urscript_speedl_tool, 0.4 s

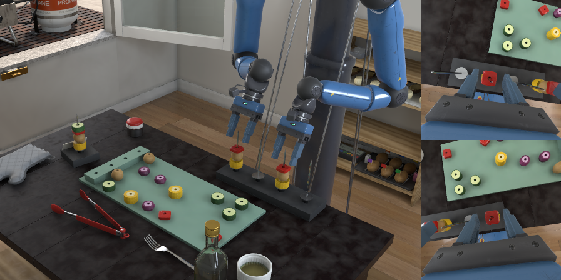R 110 836 1543, -30 88 -36, -77 0 64, 53. L 247 848 1428, -30 88 -36, -77 0 64, 53. Base. Camera 993, 1 48 88, 100 -2 0

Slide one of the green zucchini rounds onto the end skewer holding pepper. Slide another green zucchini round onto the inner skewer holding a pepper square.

speedl(in_tool([0.152, 0.084, -0.044, -0.05, 0.01, 0.10]), a=5) # right
rq_move(110) # right
speedl(in_tool([0.141, 0.034, 0.011, 0.02, -0.01, -0.06]), a=5) # left
rq_move(111) # left
set_base([0.000, 0.000, 0.000])
